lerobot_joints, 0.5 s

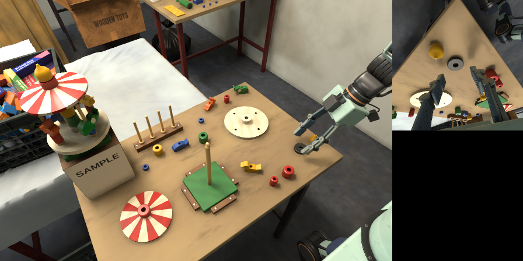R joints 48 37 0 125 47 38 -150, 355 -172 51, 23 41 -88, -87 49 0, 62. Torso joints 356. Base. Camera 105 330 656, 59 -31 -75, -53 -85 -7
{"j1.pos": 47.8, "j2.pos": 36.7, "j3.pos": 0.0, "j4.pos": 124.6, "j5.pos": 46.5, "j6.pos": 38.0, "j7.pos": -150.4, "grip.pos": 45, "t1.pos": 356.0, "forward.pos": 0.0, "left.pos": 0.0, "turn_left.pos": 0.0}

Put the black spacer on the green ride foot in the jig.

{"j1.pos": 49.3, "j2.pos": 40.8, "j3.pos": 1.6, "j4.pos": 123.8, "j5.pos": 48.4, "j6.pos": 35.1, "j7.pos": -153.5, "grip.pos": 23, "t1.pos": 356.1, "forward.pos": 0.0, "left.pos": 0.0, "turn_left.pos": 0.0}
